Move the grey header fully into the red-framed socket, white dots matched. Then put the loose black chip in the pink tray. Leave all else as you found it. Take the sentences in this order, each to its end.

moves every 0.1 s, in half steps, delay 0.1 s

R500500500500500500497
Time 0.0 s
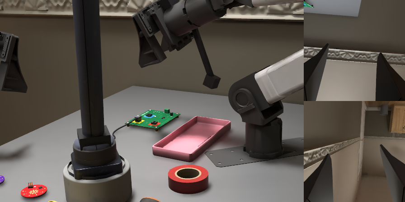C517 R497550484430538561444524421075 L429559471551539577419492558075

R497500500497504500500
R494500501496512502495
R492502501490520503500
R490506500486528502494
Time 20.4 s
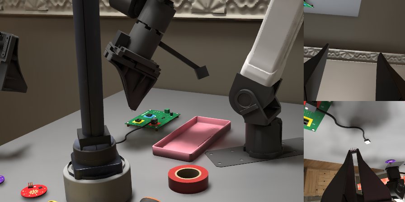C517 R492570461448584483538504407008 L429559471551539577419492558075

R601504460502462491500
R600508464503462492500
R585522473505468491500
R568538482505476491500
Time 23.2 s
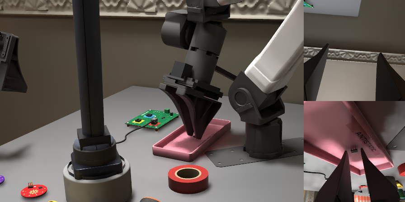C517 R514583453461588472563503422020 L429559471551539577419492558075

R496436505
R498424506
R502422504500500503500
R506428502497500500500
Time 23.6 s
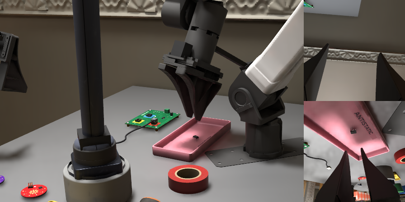C517 R514571454460588473563504422020 L429559471551539577419492558075

R506438502
R503450502
R499468502
hold
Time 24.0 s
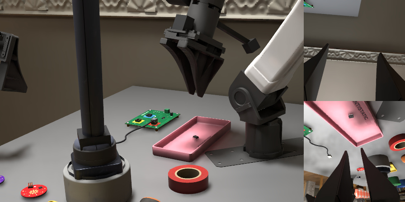C517 R516562455461588472563503422020 L429559471551539577419492558075

hold
hold
hold
hold
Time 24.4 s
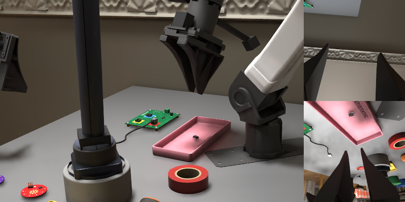C517 R515562455461588472563503422020 L429559471551539577419492558075

hold
hold
hold
hold
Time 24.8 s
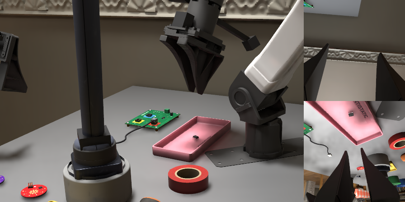C517 R515562455461588472563503422020 L429559471551539577419492558075

done
